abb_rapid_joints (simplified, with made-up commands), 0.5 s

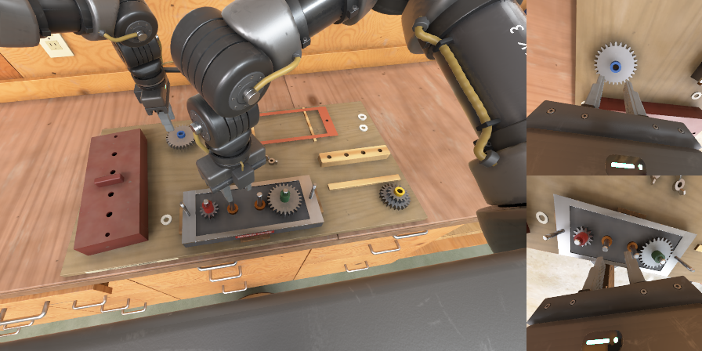R joints 111 -2 -101 119 -70 12 4, 370 2 140, 1 0 -100, 45 -89 0, 35. L joints 106 9 -126 68 -64 27 -119, 635 164 105, 0 0 -100, -100 -1 0, 35. Torso joints 806. Base. Head -9 57. Camera 120 -12 568, 54 -9 -84, -16 -99 0
T_ROB_R: MoveAbsJ [110.6,-1.9,-101.5,119.0,-69.6,11.7,4.4], v10, fine, tool0;
T_ROB_R: g_MoveTo 35.2;
T_ROB_L: MoveAbsJ [106.2,8.7,-125.8,68.3,-64.4,26.7,-118.9], v10, fine, tool0;
T_ROB_L: g_MoveTo 34.7;
Set_torso [805.9];
Set_base [0.0,0.0,0.0];
Set_head [-9.2,56.8];

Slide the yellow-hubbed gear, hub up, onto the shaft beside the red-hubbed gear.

T_ROB_R: MoveAbsJ [111.6,17.9,-105.4,136.8,-69.5,7.8,1.0], v300, fine, tool0;
T_ROB_L: MoveAbsJ [104.3,6.6,-125.7,66.6,-63.5,25.9,-117.8], v50, fine, tool0;
